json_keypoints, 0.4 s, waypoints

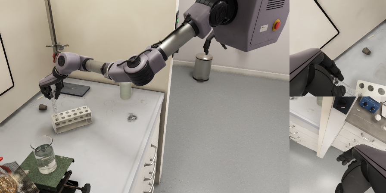R 319 -246 272, -42 -17 -89, 76 47 -45, 96, tips 15 -12 123, 26 105 124, 5 106 125, -16 106 122, -40 102 103. L 443 738 208, 0 4 -100, -77 -64 -3, 10, tips 15 -32 124, 21 -56 125, 5 -58 125, -12 -43 56, -28 -40 51. Base. Camera -573 983 822, 67 -52 -53, -59 -80 3
{"right": {"points": [369.3, -226.1, 379.3, 274.8, -273.3, 298.0, 363.4, -219.1, 246.4], "thumb": [15.0, -12.0, 123.1], "index": [25.9, 105.4, 124.4], "middle": [5.0, 106.3, 125.3], "ring": [-16.1, 106.2, 121.7], "little": [-39.7, 102.0, 103.2]}, "left": {"points": [442.9, 732.6, 327.5, 431.7, 727.9, 207.1, 455.0, 747.4, 208.1], "thumb": [14.8, -31.5, 123.8], "index": [21.2, -55.6, 124.8], "middle": [5.0, -58.2, 125.4], "ring": [-11.8, -43.2, 55.6], "little": [-27.8, -40.2, 50.7]}, "base": [0.0, 0.0, 0.000]}

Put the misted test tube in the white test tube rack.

{"right": {"points": [369.0, -226.2, 379.5, 274.7, -273.3, 298.0, 363.4, -219.2, 246.5]}, "left": {"points": [442.1, 732.0, 293.4, 434.8, 730.4, 173.2, 450.1, 743.3, 173.8], "thumb": [15.8, -43.7, 120.7], "index": [21.2, -51.9, 123.8], "middle": [5.0, -48.2, 120.4], "ring": [-11.6, -42.6, 55.9], "little": [-27.3, -39.4, 51.3]}}
